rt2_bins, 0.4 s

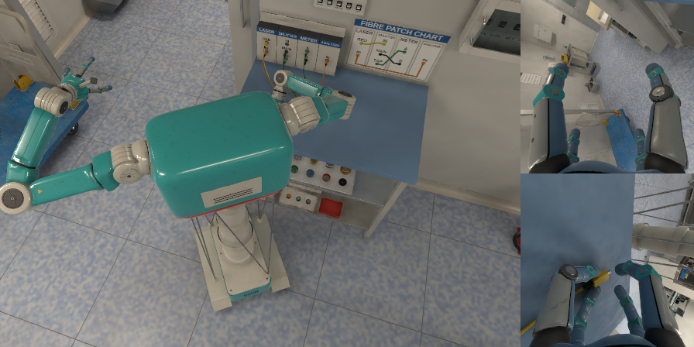R 296 -271 21, -49 44 -76, 7 88 46, 32, tips 0 -22 122, 24 0 123, 0 24 123, -23 0 123. L 384 357 428, 80 -37 -47, -54 -79 -30, 126, tips 0 73 123, 73 0 123, 0 -73 123, -73 0 123. Base. Camera -652 70 1364, 47 -14 -87, -30 -95 -1

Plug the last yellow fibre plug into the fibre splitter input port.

0 128 128 125 128 128 128 255 128 145 120 106 128 115 128 106 115 149 128 115 128 128 128 128 128 128 0 128 128 128 128 128 128 128 128 128 128 128 128 128 128 128
